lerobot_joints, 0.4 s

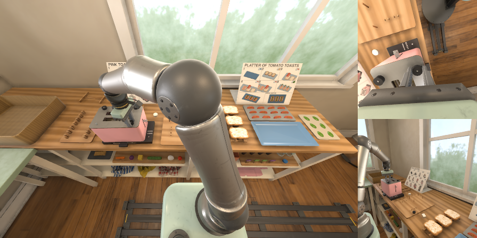R joints -48 22 1 94 -1 63 151, 382 391 1010, 0 0 -100, -98 19 0, 26. Torso joints 475. Base. Camera 10 150 1481, 64 0 -77, 0 -100 0
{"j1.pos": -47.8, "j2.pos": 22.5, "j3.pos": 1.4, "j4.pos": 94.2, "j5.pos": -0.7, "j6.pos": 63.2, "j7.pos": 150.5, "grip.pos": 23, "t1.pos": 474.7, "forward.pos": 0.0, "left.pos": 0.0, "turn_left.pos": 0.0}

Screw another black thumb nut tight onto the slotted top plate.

{"j1.pos": -39.2, "j2.pos": 22.9, "j3.pos": 12.7, "j4.pos": 93.9, "j5.pos": -5.6, "j6.pos": 63.8, "j7.pos": 104.3, "grip.pos": 37, "t1.pos": 474.2, "forward.pos": 0.0, "left.pos": 0.2, "turn_left.pos": 0.0}
